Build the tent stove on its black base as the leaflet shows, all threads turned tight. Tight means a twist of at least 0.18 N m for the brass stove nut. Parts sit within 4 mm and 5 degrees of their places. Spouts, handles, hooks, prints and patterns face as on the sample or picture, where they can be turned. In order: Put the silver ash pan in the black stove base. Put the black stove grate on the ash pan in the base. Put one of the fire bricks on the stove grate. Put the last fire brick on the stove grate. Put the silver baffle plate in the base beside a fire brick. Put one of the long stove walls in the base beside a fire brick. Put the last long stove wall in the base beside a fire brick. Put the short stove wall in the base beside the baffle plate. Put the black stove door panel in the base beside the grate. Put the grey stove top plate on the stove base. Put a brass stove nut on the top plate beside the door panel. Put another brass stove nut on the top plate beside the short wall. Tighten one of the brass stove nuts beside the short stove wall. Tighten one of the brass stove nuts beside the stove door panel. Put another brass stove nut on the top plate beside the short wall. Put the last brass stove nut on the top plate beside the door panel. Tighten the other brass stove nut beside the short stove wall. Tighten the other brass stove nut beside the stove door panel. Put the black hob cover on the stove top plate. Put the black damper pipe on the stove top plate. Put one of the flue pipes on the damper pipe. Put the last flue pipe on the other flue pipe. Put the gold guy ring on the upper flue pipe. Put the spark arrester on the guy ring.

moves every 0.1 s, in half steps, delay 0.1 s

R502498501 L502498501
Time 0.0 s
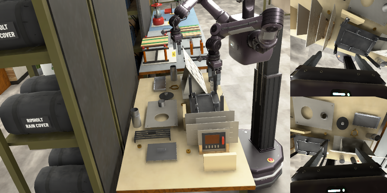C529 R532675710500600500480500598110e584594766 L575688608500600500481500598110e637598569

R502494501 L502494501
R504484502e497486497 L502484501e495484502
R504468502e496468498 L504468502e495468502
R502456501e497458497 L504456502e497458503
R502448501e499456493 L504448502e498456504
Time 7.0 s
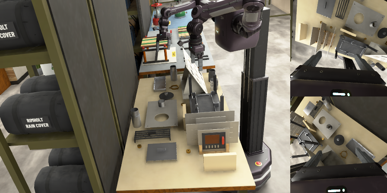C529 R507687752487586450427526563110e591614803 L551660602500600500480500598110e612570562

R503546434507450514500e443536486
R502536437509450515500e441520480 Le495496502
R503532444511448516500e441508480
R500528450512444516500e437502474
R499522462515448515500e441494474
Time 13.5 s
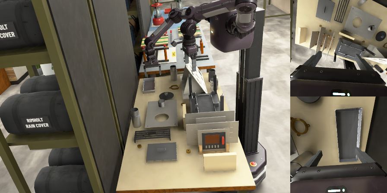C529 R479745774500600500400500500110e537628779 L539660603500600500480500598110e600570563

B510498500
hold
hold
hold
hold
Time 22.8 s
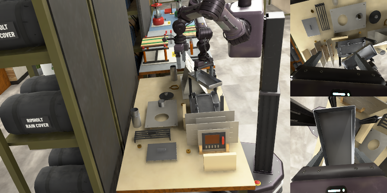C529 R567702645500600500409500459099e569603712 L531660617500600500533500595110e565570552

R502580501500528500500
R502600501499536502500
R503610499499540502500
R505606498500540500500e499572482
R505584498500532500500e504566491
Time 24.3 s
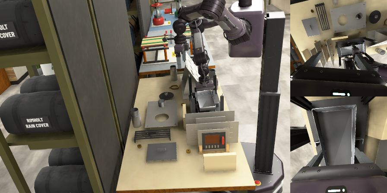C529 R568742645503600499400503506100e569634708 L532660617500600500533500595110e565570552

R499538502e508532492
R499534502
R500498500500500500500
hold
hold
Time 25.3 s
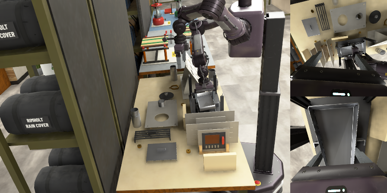C529 R568743645504600499400504505101e569637708 L532660617500600500533500595110e565570552

R503480503
R504492502
hold
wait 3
R503498503
hold
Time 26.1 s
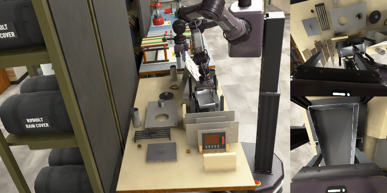C529 R568740645501600500400501506101e569635710 L531660617500600500533500595110e565570552

R503498503
hold
hold
hold
R502498501507502503500
R500496500515502505500e494494458
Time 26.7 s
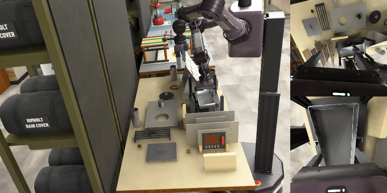C529 R568740646500600500400500506101e569635710 L531660617500600500533500595110e565570552

R500496500517500505500
R500496500515500505500
R500496500509500504500
hold
hold
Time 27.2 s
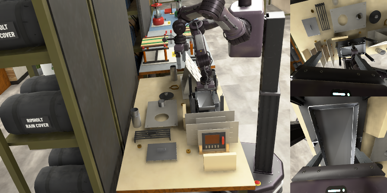C529 R567740645496599513400495506101e568634700 L531660616500600500533500595110e565569552

hold
R503502499
R503506497
R503512499
R502518501
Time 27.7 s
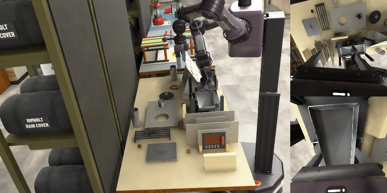C529 R567741645496599513400495506101e569635699 L531660617500600500533500595110e565569552

R504522502
R504522502e505522498
R502520501e507526503
R502518501e507524503
R502510501
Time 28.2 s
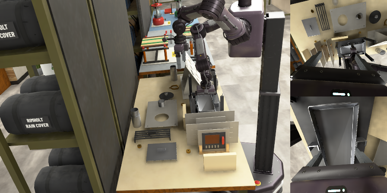C529 R567748645496599513400496506101e570640699 L531660617500600500533500595110e565570552

R504506502
hold
hold
R504504502501500503510
R504500502
R504500502500500504500
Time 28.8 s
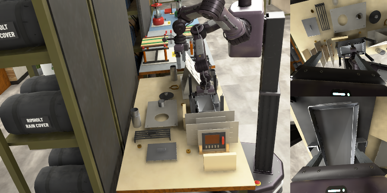C529 R567748645498599513400497506101e570641699 L531660617500600500533500595110e565570552

R504500502
hold
hold
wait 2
R504476502
R501450507499502502500
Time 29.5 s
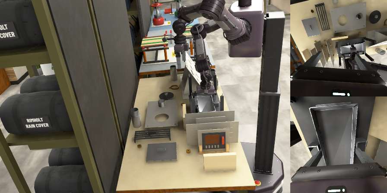C529 R567748645497599513400496506110e570641699 L531660617500600500533500595110e565570552

R485432533499510502500
R471426561497518501500e491436566
R460422581497524503500e497420582
R457420588497526503500e509424589
R456422590496524500500e516418582
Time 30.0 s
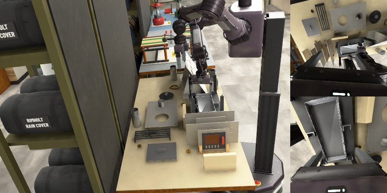C529 R561730657496599511402494518110e568627714 L531660617500600500533500595110e565570552

R457422588496524500500e527424578
R460422590497526501500e536438577
R466422592497526501500e544430570
R470420596497524501500e551428567
R477422597497524501500e556444562
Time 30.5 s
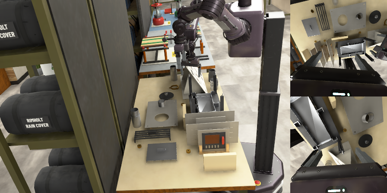C529 R550710679498600508408495540110e577606736 L531660617500600500533500595110e565570552

R483422597497524501500e562440554
R489422600496526500500e568444550
R496422599496526500500e569460548
R502420599498524499500e569456537
R508422600498524499500e570458529
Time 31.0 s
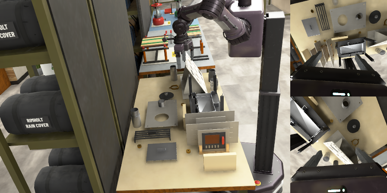C529 R544686709498600504422496563110e596591753 L531660617500600500533500595110e565570552

R513424600497526501500e571462523
R516430603498526499500e564468518
R517440606498524499500e554482515
R516470601498522499500e540500518
R514502587498520499500
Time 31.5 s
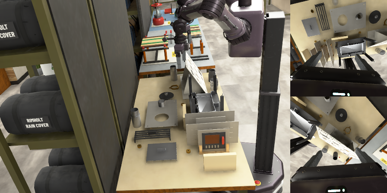C529 R546667735499600502438498578110e616582760 L532660617500600500533500595110e565570552

R508534556498518499500
R506550527500514500500
R504534506
hold
hold
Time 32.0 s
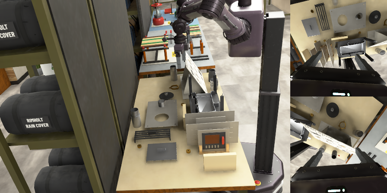C529 R548673752500600500451500587110e620587765 L531660617500600500533500595110e565570552

hold
hold
hold
R501500498
hold
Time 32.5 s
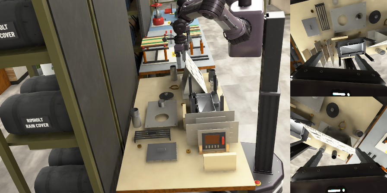C529 R548673752500600500451500587110e620587765 L532660617500600500533500595110e565570552

R501498498
hold
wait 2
L501498498
L496498494502498501500
L490496489502494501500
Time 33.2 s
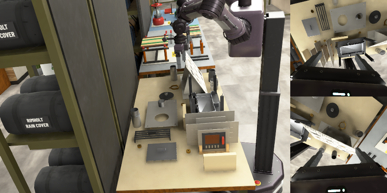C529 R548673752500600500451500587110e620587764 L531660617500600500532500595110e565570552

L486492483504492502500
L481490479505490504500e515502487
L475490472507486505500e518500484
L472488466507484503500e518506479
L469488462509484504500e518512475
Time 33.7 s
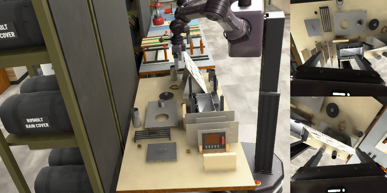C529 R548673752500600500451500587110e620587764 L525658611497600505522496597110e568571547

L468490458509482504500e519516471
L466490452512480503500e522518470
L467492446514478504500e525522467
L468496444514478504500e525526467
L470502443514478502500e523532468
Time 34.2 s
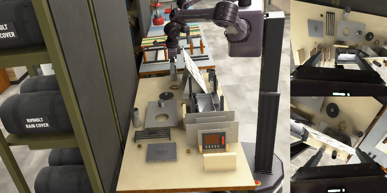C529 R548673751500600500451500587110e620587764 L516656598492598515504485599110e576577537

L474508445517478501500e521540468
L476516446518480499500e519544467
L479524449518480499500e513548471
L483534455519482497500
L488542464519484496500
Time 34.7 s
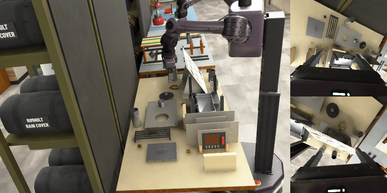C529 R548673751500600500451500587110e620587764 L508660583488594531484468593110e582589527

L489550475518488495500e497564481
L491556485518490495500e488572488
L495562498517494492500e485572489
L495564511515498491500e476568496
L496568524513502490500e465566504
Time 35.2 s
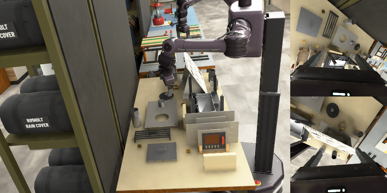C529 R548673751500600500451500587110e620587764 L504676579491588546474453584110e582606522

L497568536512504492500e462566512
L498566543510506493500e459568514
L499562548505510493500e453562523
L497556551502514495500e448538529
L496552553500518496500e438528536
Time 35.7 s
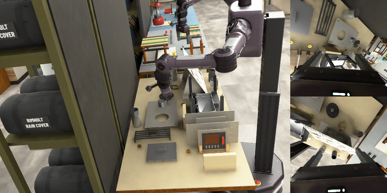C529 R548673751500600500451500587110e620587764 L502695590501584554475447581110e573623526

L496548553495520498500e438520541
L495542546492520499500e439510543
L493534536489518500500e446504544
L490528528486518502500e447498545
L485522520484520506500e449488545
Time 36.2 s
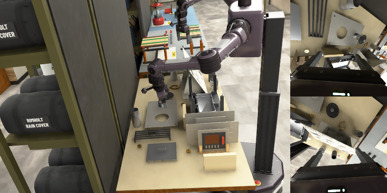C529 R548673751500600500451500587110e620587764 L499707602513587547490454588110e557627536

L480514511482520507500e453482547
L477508503482516507500e454476545
L472502494481516509500e459474543
L468494488480514511500e464470541
L468490484480512511500e469468541
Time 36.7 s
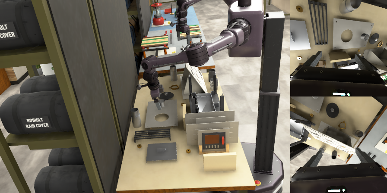C529 R548673751500600500451500587110e620587765 L492710603513595529509470595110e546621547

Re492498494 L465486480481512509500e473468541
L467484476481510509500e477470538
L467476475483508510500e484472532
R501494498500500500500 L468472477484506511500e486470531
L475478478485506509500e488474527
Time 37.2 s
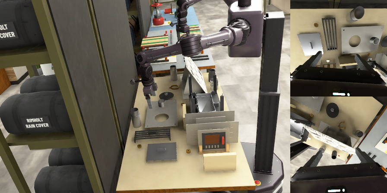C529 R548673751500600500451500587110e620587764 L483706598507599512519487597110e540612555

L478478480488504508500
L481482483490504507500
L488488488492502503500
L492490492495500502500
L499494497
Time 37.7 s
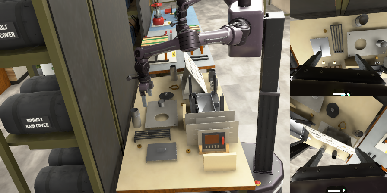C529 R548673751500600500451500587110e620587764 L476701593501600501523499597110e539607559

L503496499
Le495496511
hold
hold
L504524500499498502460
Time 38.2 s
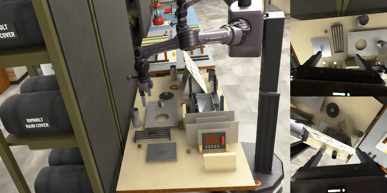C529 R548673751500600500451500587110e620586764 L476700592500600500524500597110e539606560

L504552500499496502460
L503580497500492500460
L503600499500490500500
L503612499500490500460e482558536
Re493498497 L504614500501490503460e485560539
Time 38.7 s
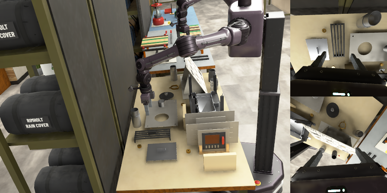C529 R548673751500600500451500587110e620586764 L476721592501600500517500599073e536615563

L504608500501490503472
L505602498501490503500
L505586498500492500500
L503560499500494500500
L502530501
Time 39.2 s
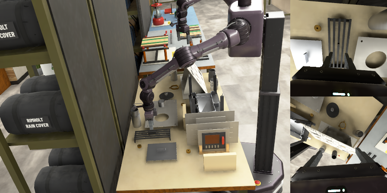C529 R548673751500600500451500587110e620586764 L476749592501600500509500600038e534632573

hold
hold
hold
hold
hold
L504496500
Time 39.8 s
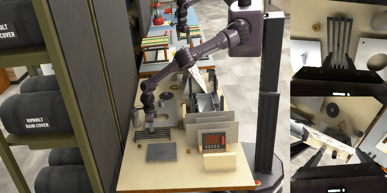C529 R548673751500600500451500587110e620586764 L476751592500600500508500600038e535636575

hold
hold
hold
L495512496499498502500
L489528495499494502500
L493532497
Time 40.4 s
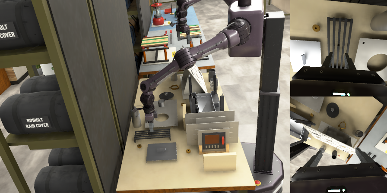C529 R548673751500600500451500587110e620586764 L476751592500600500508500600038e535637575

L500526500
L504512500
L504500500
hold
L503498499500500500462
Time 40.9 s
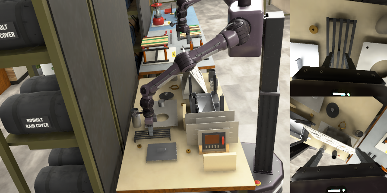C529 R548673751500600500451500587110e620586764 L474758592500600500505500600038e535642581

hold
hold
hold
hold
L505496498
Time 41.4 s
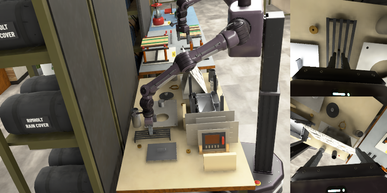C529 R548673751500600500451500587110e620586764 L474758592500600500505500600008e535643582

hold
hold
L505472498500502500500
L508444501500508500500
L511410516502524501500
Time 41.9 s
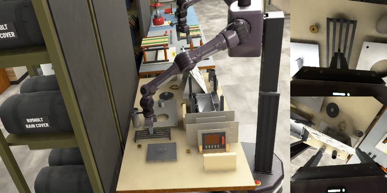C529 R548673751500600500451500587110e620586764 L475757591500600500506500600008e535641579

L524386530500538500500
L538382547500544500500
L549392563500548500500
L552398571500550500500
Re489500495 L553400574501548498500e499444502
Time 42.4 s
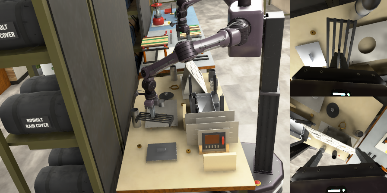C529 R548673751500600500451500587110e620586764 L482730601499600500540501592008e535621565

L555402574501548498500e498444514
L555404574500548500500
R504498500 L555404573500548500500
L552406571500546500500e498448530
L542424558500536500500e498454530
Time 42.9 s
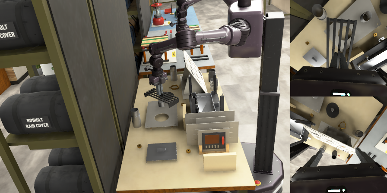C529 R548673751500600500451500587110e620586764 L496704621499600500578501563008e537606565

L532444542500526500500e498470525
L517470521501514498500e498484519
hold
hold
hold
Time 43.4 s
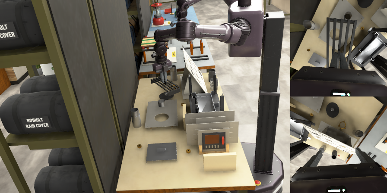C529 R548673752500600500451500587110e620586764 L503692631500600500589500546008e537598569

hold
hold
B496499504
B485498518
B471496535
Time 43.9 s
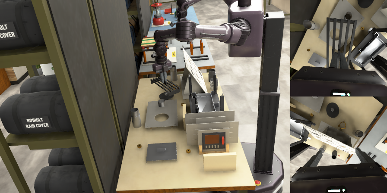C529 R548673751500600500451500587110e620586764 L503692630500600500589500546008e538598568

B459493550
L515488491 B451491558
B450491559
B456493552
B468495539
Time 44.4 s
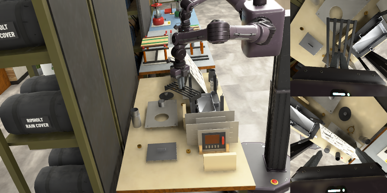C529 R553672728499600500435499576110e621586756 L531692601500600501579500562008e576598547

B482497522
hold
hold
hold
hold
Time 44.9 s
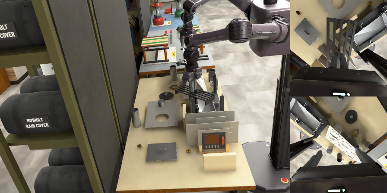C529 R554674721500600500430500571110e619586751 L542693592500600500574500568008e592598542

hold
hold
hold
hold
hold
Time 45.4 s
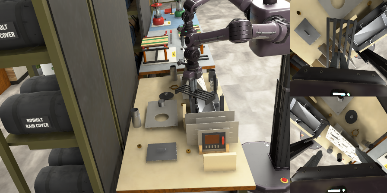C529 R555673720500600500430500571110e620586752 L543692592500600500574500568008e592598541

hold
L509472509500508500500
L518454523500516500500
L529478554500522500500
L539518581499528502500
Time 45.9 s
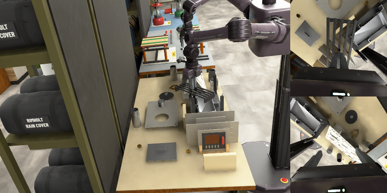C529 R554673720500600500430500571110e620586752 L544688595500600500578500563008e592596542

L544548594500532500500e462518555
L545562596500534500500e459522567
L546568595500536500500e460528576
L548566594500536500500e464534582
L549566592500536500500e469536585
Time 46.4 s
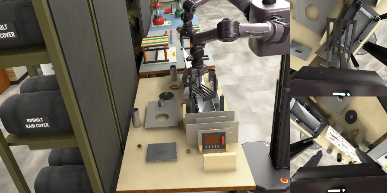C529 R554673721500600500430500571110e620586752 L555702620500600500593500536008e583601558

L546568588500534500500e475544592
L539576581500534500500e482552590
L532584567502534501500e490552581
L522576540502526501500e496546557
L511556514500518500500e500536535
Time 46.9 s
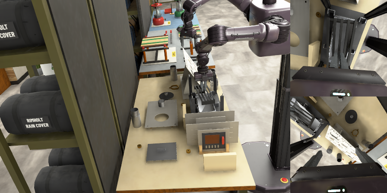C529 R554673721500600500430500571110e620586752 L565722642500600499600500506008e576614582

Re493502497 L504528500500510500500e501520518
Le500506504
hold
hold
hold
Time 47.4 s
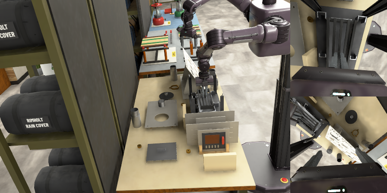C529 R554673720500600500430500571110e620587752 L567733646500600500600500494008e576619587

hold
L502496496
hold
hold
L502494496
